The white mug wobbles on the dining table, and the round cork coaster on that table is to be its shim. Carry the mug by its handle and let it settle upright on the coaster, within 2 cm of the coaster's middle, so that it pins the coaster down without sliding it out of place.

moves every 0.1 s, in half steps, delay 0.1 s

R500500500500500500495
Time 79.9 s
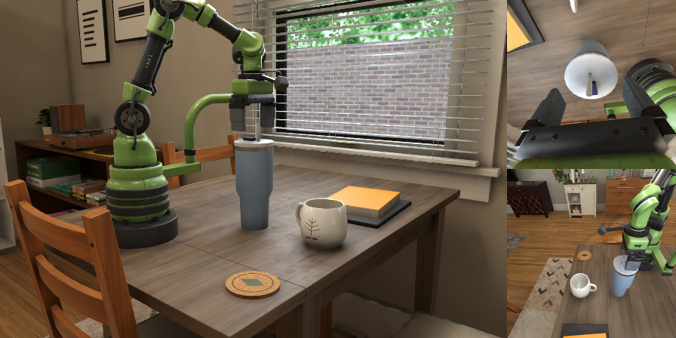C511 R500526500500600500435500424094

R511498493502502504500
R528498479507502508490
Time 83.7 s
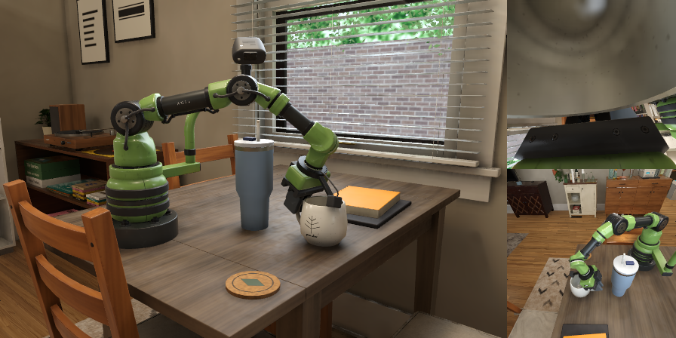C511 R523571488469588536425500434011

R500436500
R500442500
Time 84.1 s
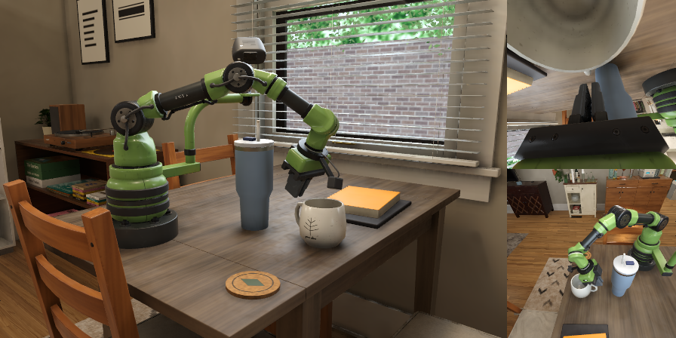C511 R523561488469588535425500434000

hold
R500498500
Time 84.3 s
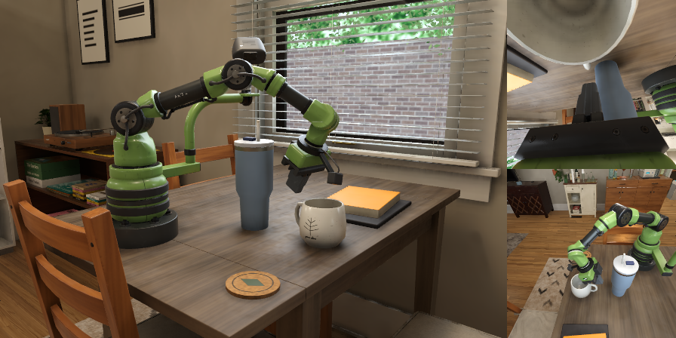C511 R523559488469588535425500434000

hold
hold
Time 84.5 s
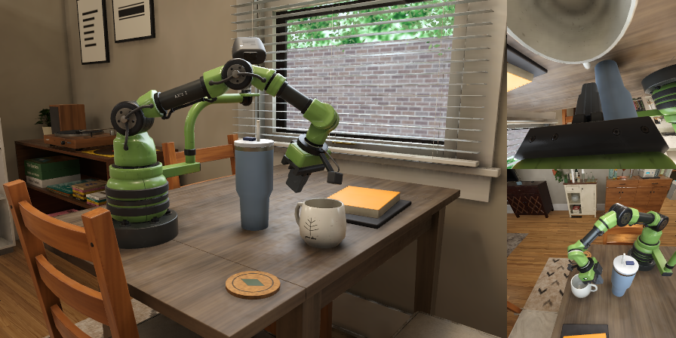C511 R523559488469588535425500434000

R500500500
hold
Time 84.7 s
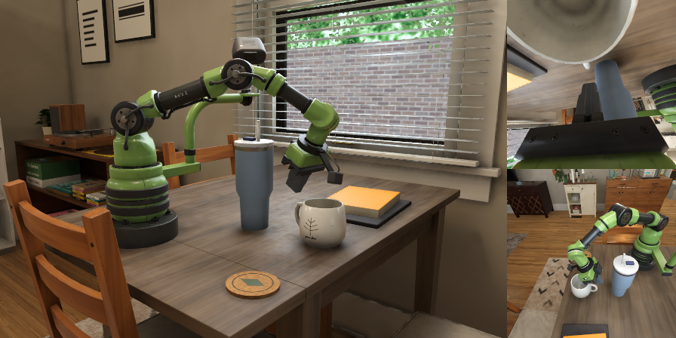C511 R523559488469588535425500434000

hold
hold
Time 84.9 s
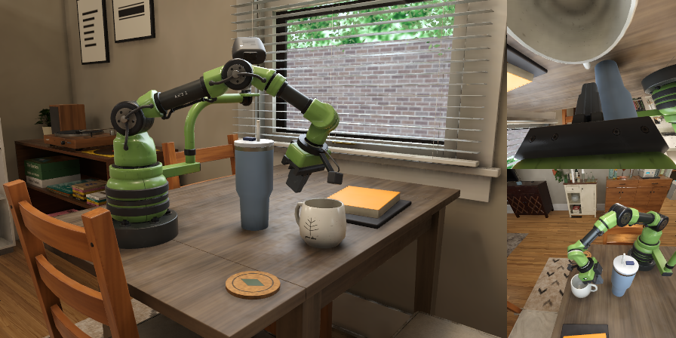C511 R523559488469588535425500434000

hold
R500500500500500500540
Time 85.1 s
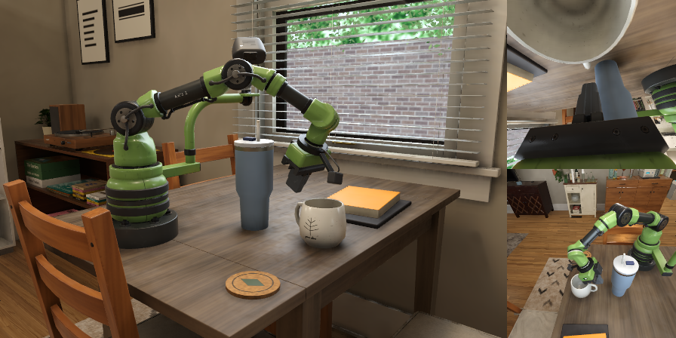C511 R523559488469588535425500434000

R500500500500500500540
R500500500500500500540
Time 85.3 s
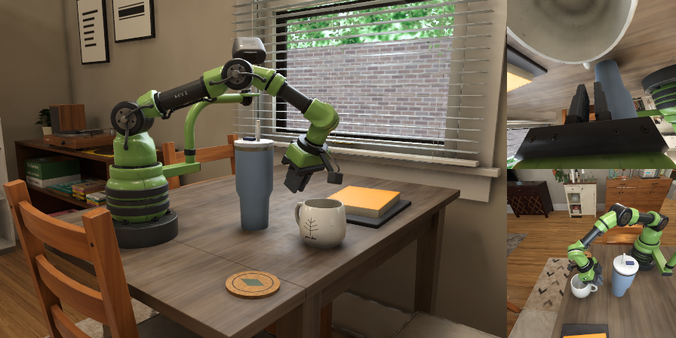C511 R523559488469588535425500434012

R500500500500500500527
hold
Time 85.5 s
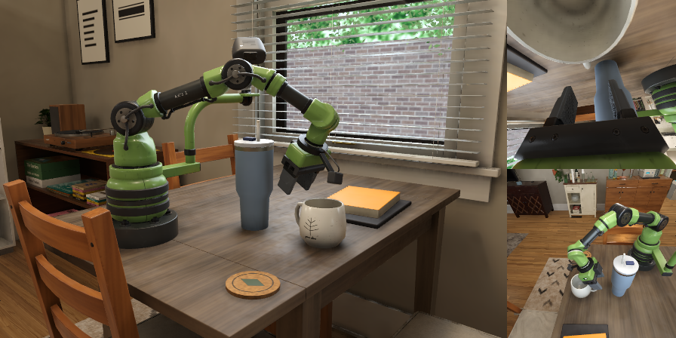C511 R523559488469588535425500434060

hold
R501502498
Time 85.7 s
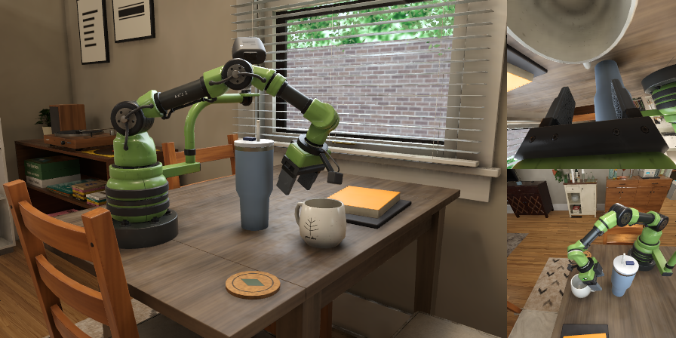C511 R523559488469588535425500434061

R508510491
R515520481500502500497
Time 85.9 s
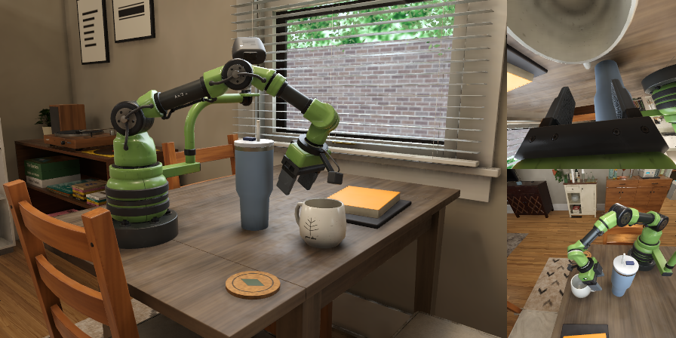C511 R523559488469588535425500434061

R513534485
R506548494500502500495
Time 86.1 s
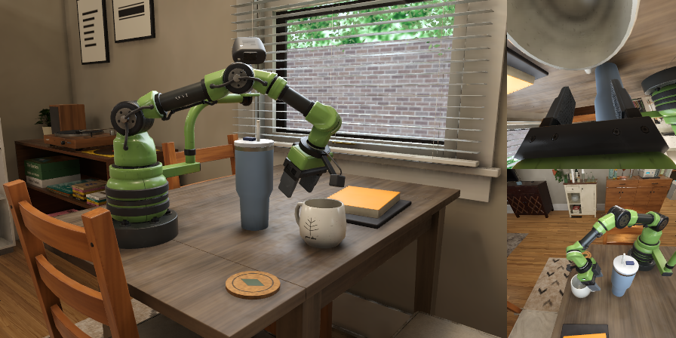C511 R525561487469588535425500434057

R497552505
R491550511500500500497
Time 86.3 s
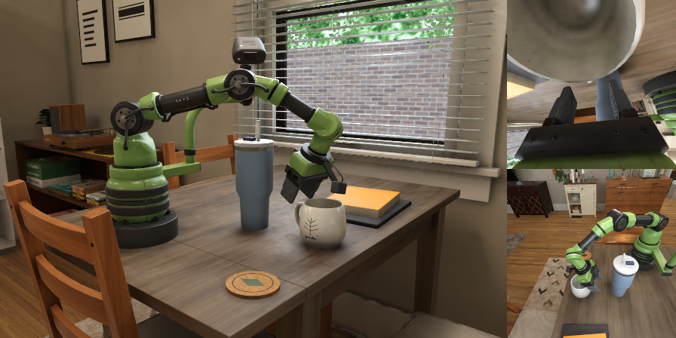C511 R525565486469588536424500435055

R488544514
R488538514
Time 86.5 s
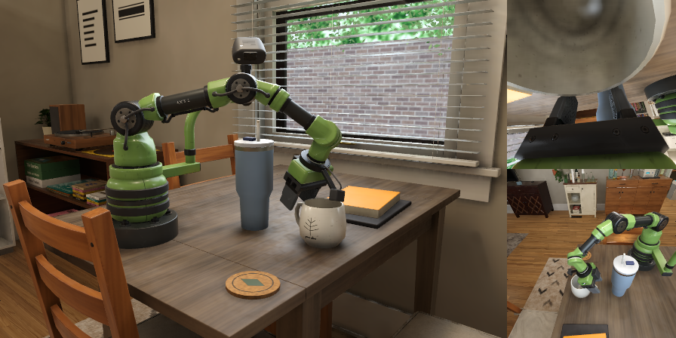C511 R524568487469588536424500435052

R491526511
hold
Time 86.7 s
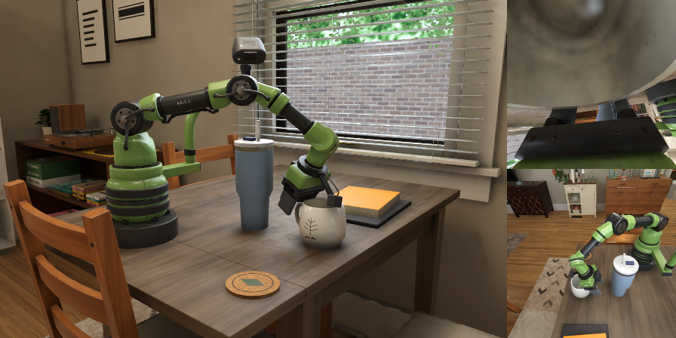C511 R523571488469588536424500435052

hold
R499502502500500500460
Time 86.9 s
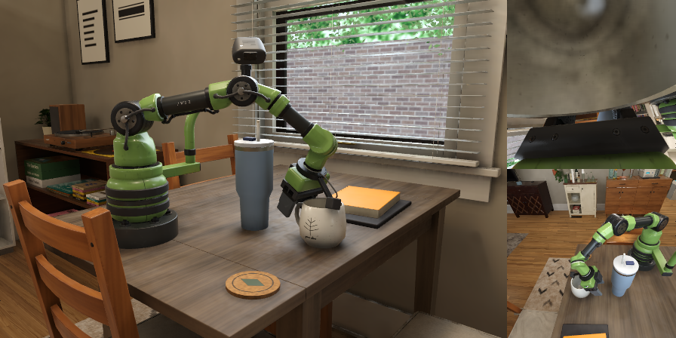C511 R523573489469588536424500435052

R500500500500500500460
R500500500500500500460
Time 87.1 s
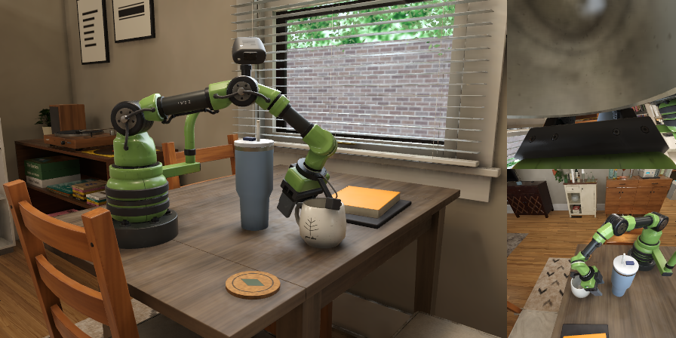C511 R523573489469588536424500435052

hold
hold
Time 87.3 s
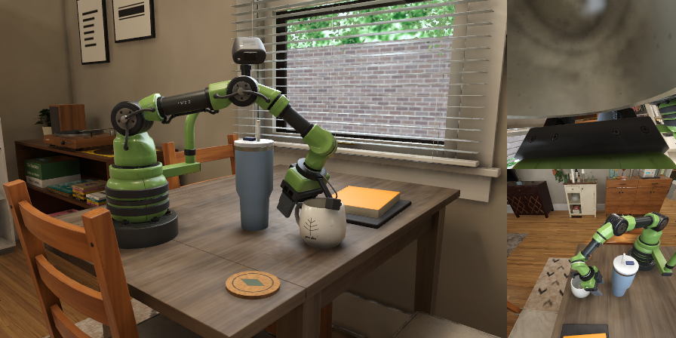C511 R523573489469588536424500435044

R500500500500500500467
hold
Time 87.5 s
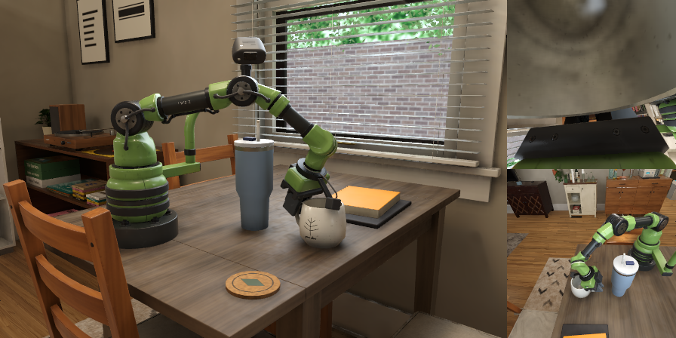C511 R523573489469588536424500435012

hold
R500498500
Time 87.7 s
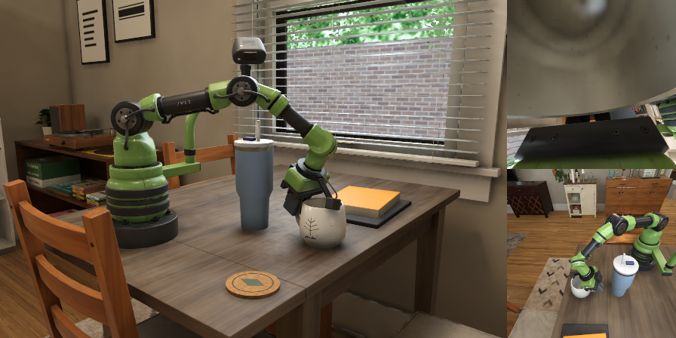C511 R523573489469588536424500435010

R500488500
R500474500
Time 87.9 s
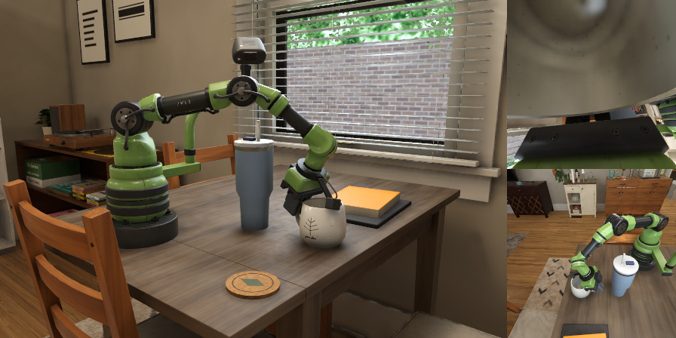C511 R523573489469588536424500435010

R501454498
R501438498
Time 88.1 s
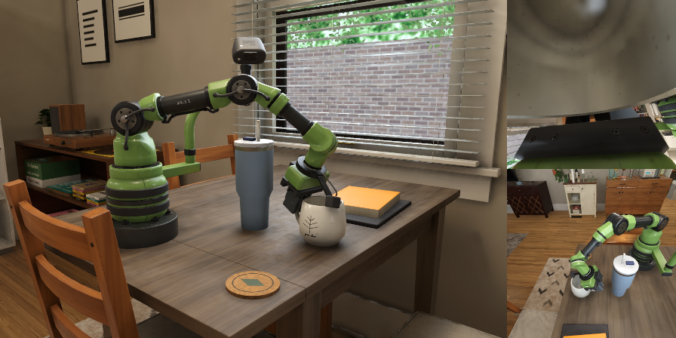C511 R523571489469588536424500435010

R501432498
R500438500
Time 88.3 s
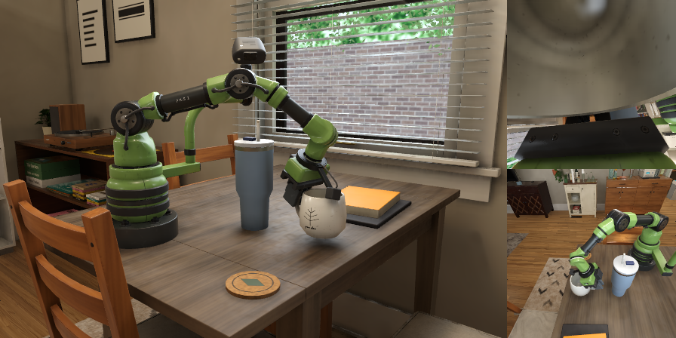C511 R523567489469588536424500435010

R500456500
hold
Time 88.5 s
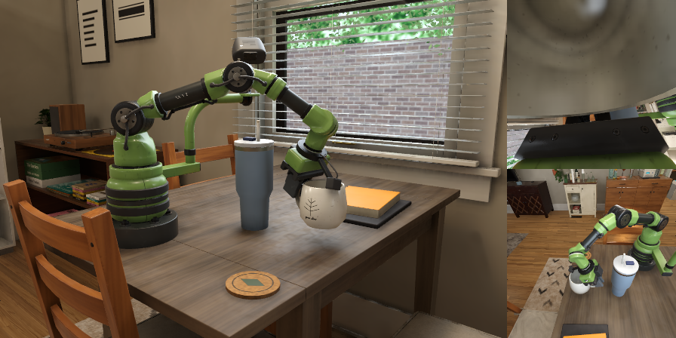C511 R523562489469588536424500435010

hold
hold
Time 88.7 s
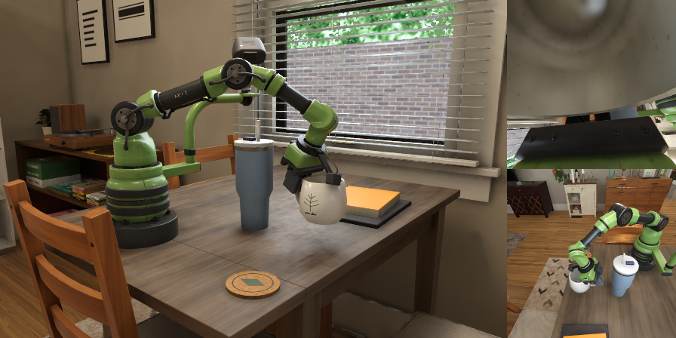C511 R523560489469588536424500435010

R503498499499500497500
hold
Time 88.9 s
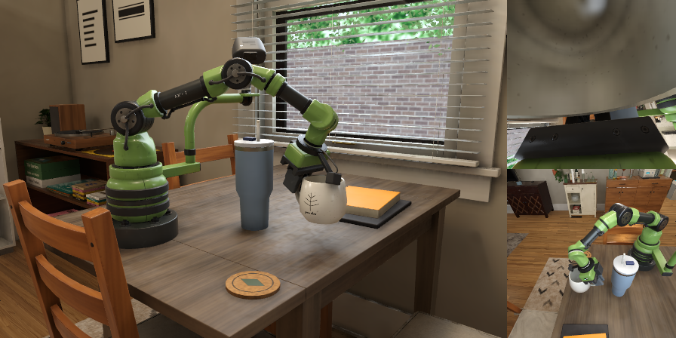C511 R523559489468588536424500435010

hold
R494498478498504499500
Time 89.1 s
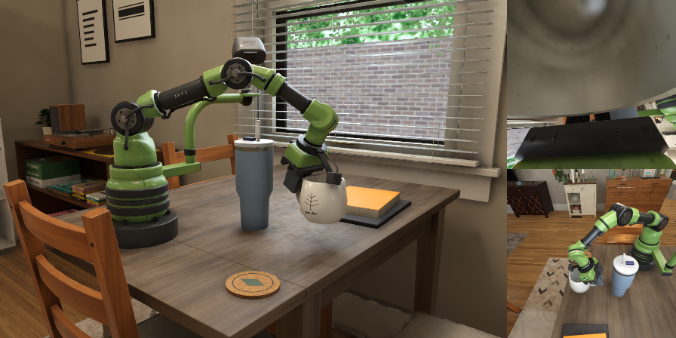C511 R523559489469588536424500435010

R486498453498506499500
R474498418498512499500
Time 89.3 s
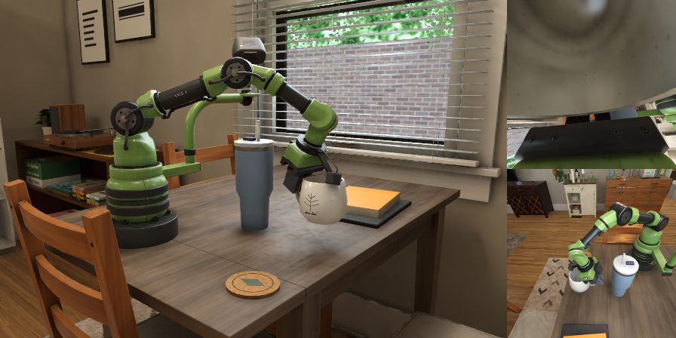C511 R523559488469588536424500435010

R464498391498514499500
R452498375498516499500
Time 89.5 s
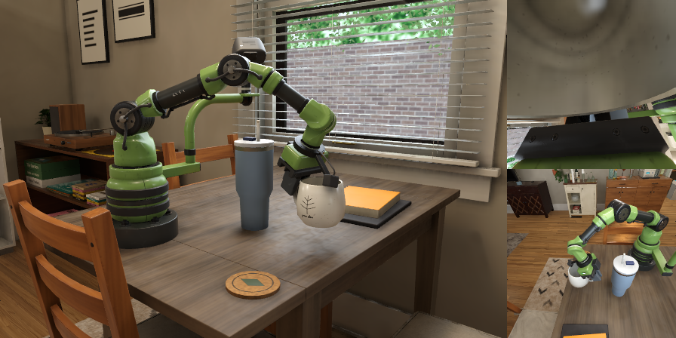C511 R520559481471588537422500438010

R442498369498518499500
R432498370498518499500
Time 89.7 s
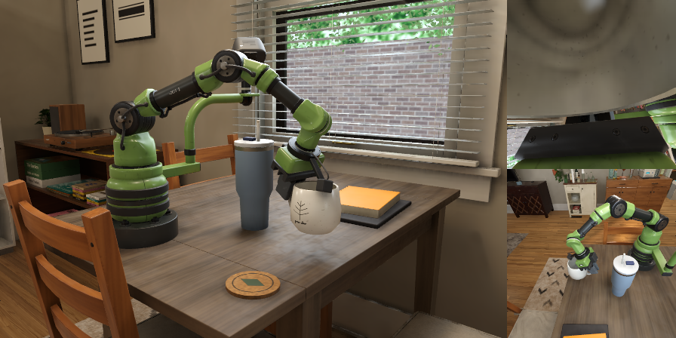C511 R518559474472588538420500441010

R421500373497518501500
R409502385496518500500
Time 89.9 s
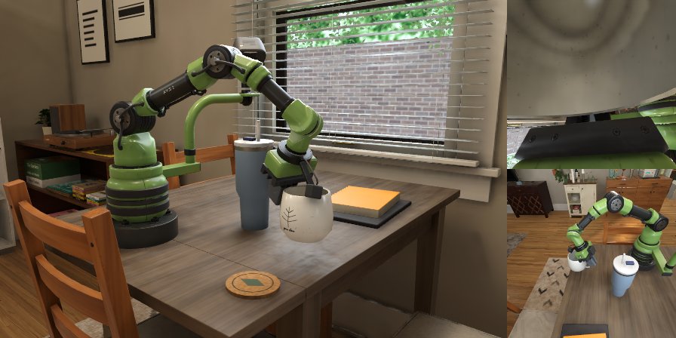C511 R511559461475588540416501446010

R401506399497516501500
R406516418498514499500
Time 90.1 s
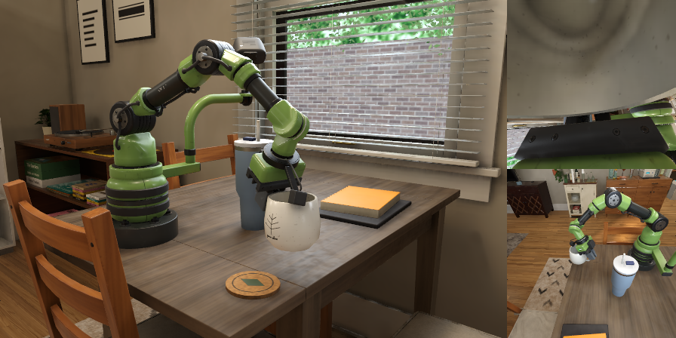C511 R506559454476588541414500449010

R418528434498512499500
R439540453
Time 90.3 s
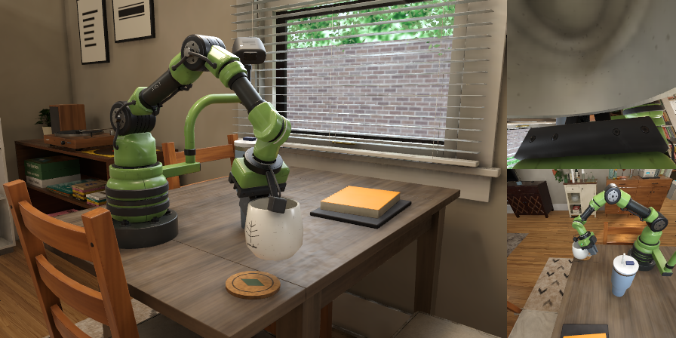C511 R496561445479588542411501454010

R460546470497504501500
R478544483
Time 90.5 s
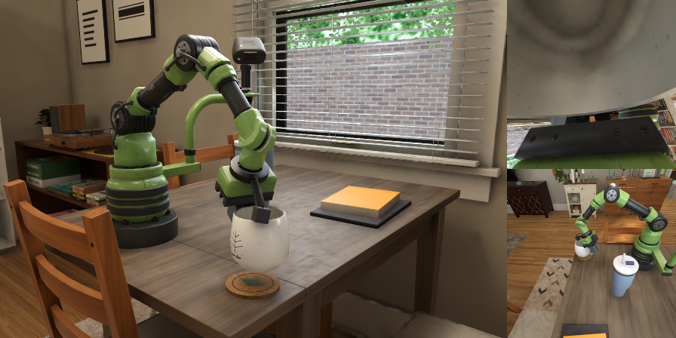C511 R491564442480588543410501456010

R489538491
R496530495
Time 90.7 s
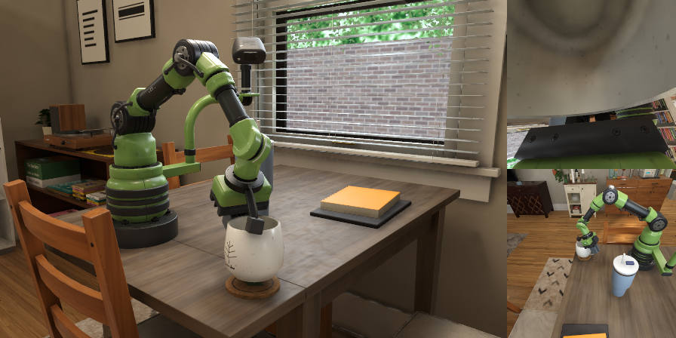C511 R490568441480588543410500456010

R499522497
hold
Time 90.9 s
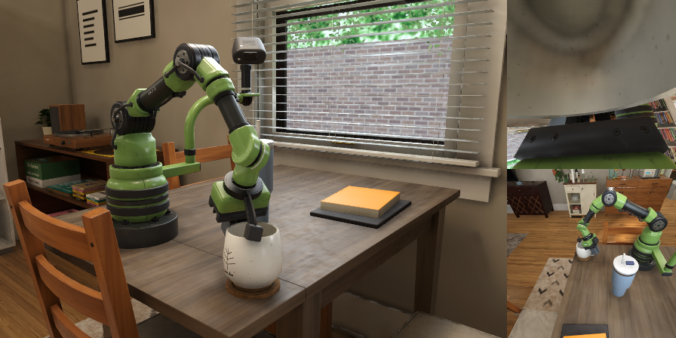C511 R489570440479588542410500456010

R501506498
hold
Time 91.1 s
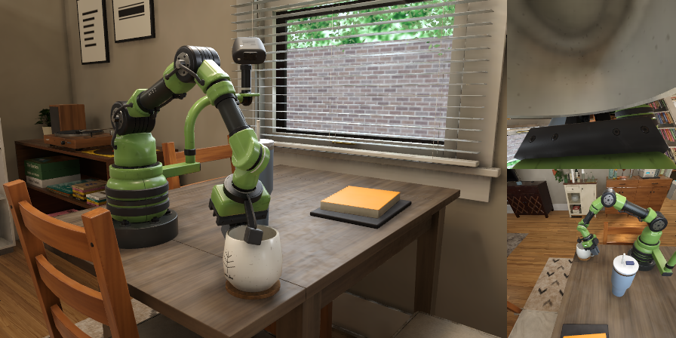C511 R489571440479588542410500456010

hold
hold
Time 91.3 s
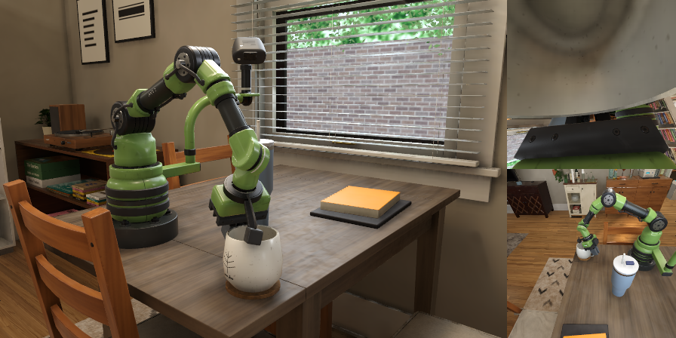C511 R489571440480588542410500456010

R500502500500500500540
R500502500500500500540
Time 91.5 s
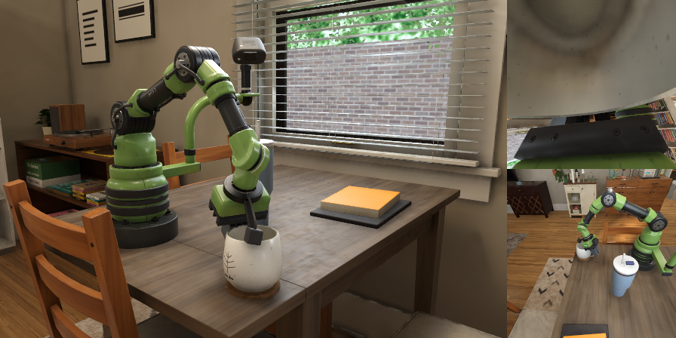C511 R489571440480588542410500456011

R500502500500500500540
hold
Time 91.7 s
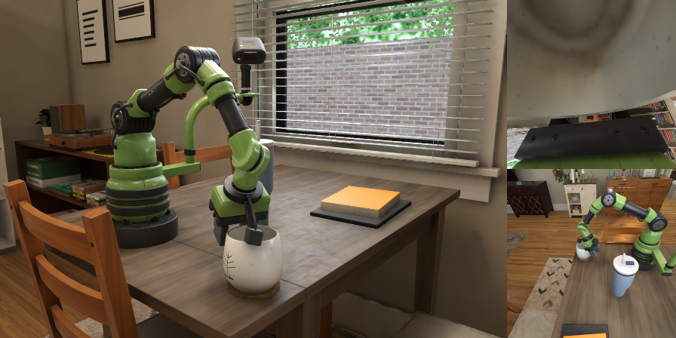C511 R489572440480588542410500456042

hold
hold
